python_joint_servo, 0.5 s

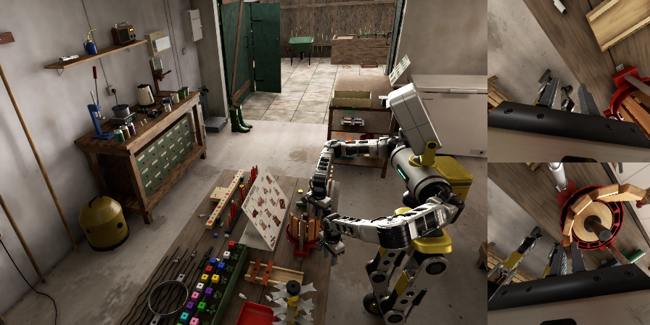R joints 80 24 -88 95 81 -88 27, 438 -58 959, 0 1 -100, 69 -72 -1, 11. L joints 102 36 -126 104 -87 60 -88, 421 169 915, -1 0 -100, 46 -89 0, 38. Torso joints 473. Base. Camera 676 1101 1966, 7 -86 -51, -100 -4 -7
right.servo_j([1.391, 0.422, -1.535, 1.660, 1.410, -1.536, 0.472])
right.gripper.move(0.011)
left.servo_j([1.776, 0.636, -2.194, 1.822, -1.516, 1.049, -1.541])
left.gripper.move(0.038)
torso.move(0.473)
base.move(0.000, 0.000, 0.000)

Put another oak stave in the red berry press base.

right.servo_j([1.368, 0.418, -1.559, 1.648, 1.384, -1.502, 0.469])
right.gripper.move(0.000)
left.servo_j([1.775, 0.636, -2.194, 1.821, -1.517, 1.049, -1.542])
